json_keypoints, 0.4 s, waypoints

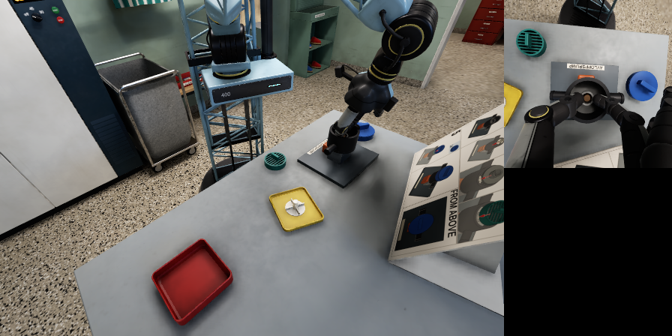R 567 214 121, -31 -6 -95, -40 91 7, 15, tips 0 -19 175, 30 125 156, 0 19 178, -30 124 158. Camera 1043 -196 505, -72 18 -67, 30 95 -6
{"arm": {"points": [603.9, 221.7, 234.6, 573.6, 198.2, 119.6, 559.4, 230.0, 122.1], "thumb": [0.0, -19.5, 175.3], "index": [30.3, 125.3, 156.4], "middle": [0.0, 18.7, 178.1], "ring": [-30.3, 123.6, 158.1]}}

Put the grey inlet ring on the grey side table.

{"arm": {"points": [604.6, 220.9, 230.9, 573.2, 200.4, 116.0, 561.5, 226.7, 118.1], "thumb": [0.0, -16.4, 176.0], "index": [30.3, 125.5, 156.8], "middle": [0.0, 14.2, 178.1], "ring": [-30.3, 125.2, 157.3]}}
